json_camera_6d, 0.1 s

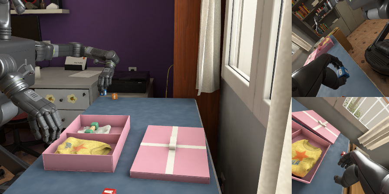R -280 108 745, 1 96 28, 98 5 -21, 34, tips 15 23 124, 21 71 125, 4 71 126, -13 72 122, -28 74 109. L -248 -36 1548, -3 99 11, 22 -10 97, 27, tips 15 -26 125, 24 -68 126, 6 -69 125, -10 -43 56, -22 -41 51. Base. Camera 469, -1 -96 -28
{"right": {"position": [-0.280, 0.108, 0.745], "rotation": [0.212, -0.278, 0.937, 0.977, 0.047, -0.207], "gripper": 0.034, "thumb": [0.015, 0.023, 0.124], "index": [0.021, 0.071, 0.125], "middle": [0.004, 0.071, 0.126], "ring": [-0.013, 0.072, 0.122], "little": [-0.028, 0.074, 0.109]}, "left": {"position": [-0.248, -0.036, 1.548], "rotation": [-0.975, -0.053, 0.216, 0.220, -0.102, 0.970], "gripper": 0.027, "thumb": [0.015, -0.026, 0.125], "index": [0.024, -0.068, 0.126], "middle": [0.006, -0.069, 0.125], "ring": [-0.010, -0.043, 0.056], "little": [-0.022, -0.041, 0.051]}, "base": [0.000, 0.000, 0.000]}

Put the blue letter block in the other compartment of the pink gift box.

{"right": {"position": [-0.280, 0.108, 0.744], "rotation": [0.212, -0.279, 0.937, 0.977, 0.047, -0.207], "gripper": 0.034, "thumb": [0.015, 0.023, 0.124], "index": [0.021, 0.072, 0.126], "middle": [0.004, 0.071, 0.126], "ring": [-0.013, 0.072, 0.122], "little": [-0.028, 0.075, 0.110]}, "left": {"position": [-0.245, -0.047, 1.527], "rotation": [-0.994, -0.023, 0.108, 0.110, -0.106, 0.988], "gripper": 0.012, "thumb": [0.017, -0.044, 0.120], "index": [0.023, -0.059, 0.123], "middle": [0.006, -0.062, 0.123], "ring": [-0.010, -0.043, 0.056], "little": [-0.021, -0.041, 0.051]}, "base": [0.000, 0.000, 0.000]}
